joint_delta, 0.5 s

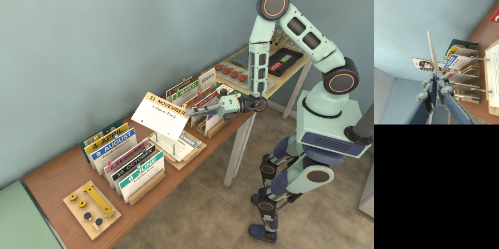R joints 0 50 18 141 158 93 48, 516 246 196, 82 57 -2, 24 -37 -90, 3. Torso joints 430. Base. Camera 317 851 744, 24 -68 -69, -94 -35 2

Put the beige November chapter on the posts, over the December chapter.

R591761652478511664428497 B500500500
